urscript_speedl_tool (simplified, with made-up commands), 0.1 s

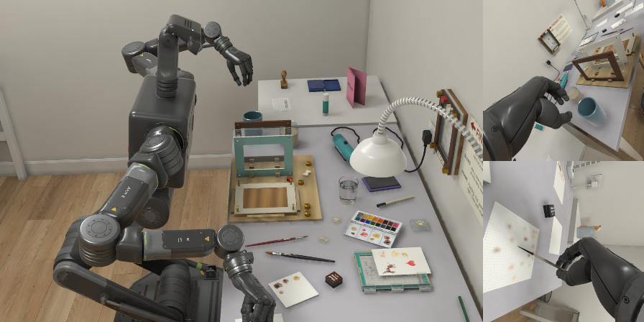R -31 1046 924, -25 72 -65, 90 -7 -43, 3, tips 15 36 125, 24 53 125, 6 55 125, -10 40 65, -21 39 58. L -45 899 2014, 22 96 -20, -70 29 65, 22, tips 15 -28 124, 24 -65 125, 6 -65 125, -10 -41 66, -21 -39 60. Base. Camera 1117, -3 53 85, 100 5 0

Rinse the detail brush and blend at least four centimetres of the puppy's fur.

right: speedl(in_tool([-0.006, 0.002, 0.010, 0.00, 0.00, 0.00]), a=5)
right: rq_move(255)
right: set_thumb([0.000, 0.000, 0.000])
right: set_index([0.000, 0.000, 0.000])
right: set_middle([0.000, 0.000, 0.000])
right: set_ring([0.000, 0.000, 0.000])
right: set_little([0.000, 0.000, 0.000])
left: speedl(in_tool([0.000, 0.000, 0.000, 0.00, 0.00, 0.00]), a=5)
left: rq_move(197)
left: set_thumb([0.000, 0.000, 0.000])
left: set_index([0.000, 0.000, 0.000])
left: set_middle([0.000, 0.000, 0.000])
left: set_ring([0.000, 0.000, 0.000])
left: set_little([0.000, 0.000, 0.000])
set_base([0.000, 0.000, 0.00])
